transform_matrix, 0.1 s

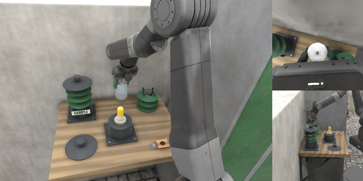R 616 -151 124, 34 -4 -94, -12 -99 0, 57. Camera 19 290 596, 61 -56 -56, -64 -77 6
matrix: 0.933 -0.118 0.340 0.616 -0.110 -0.993 -0.042 -0.151 0.343 0.002 -0.939 0.124; gripper: 0.057

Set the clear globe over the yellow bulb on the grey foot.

matrix: 0.939 0.012 0.342 0.590 0.012 -1.000 0.003 -0.132 0.342 0.002 -0.940 0.166; gripper: 0.053
